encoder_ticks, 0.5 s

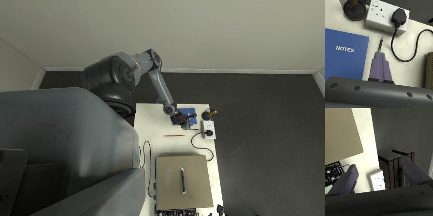R joints -15 -6 0 122 22 -76 66, 431 -259 275, 48 -1 -87, 87 -3 48, 94. L joints 22 54 -85 102 12 -43 -101, 389 242 125, 57 -7 -82, -3 -100 6, 0. Torso joints 663. Base. Camera 164 56 990, 3 36 -93, 100 -7 0
1873,1980,2048,3432,2296,1182,2800,94,2298,2660,1083,3209,2185,1557,898,0,663,0,0,2048

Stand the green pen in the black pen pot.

1873,1980,2048,3431,2296,1182,2800,94,2279,2551,1034,3035,2251,1621,827,24,663,0,0,2048
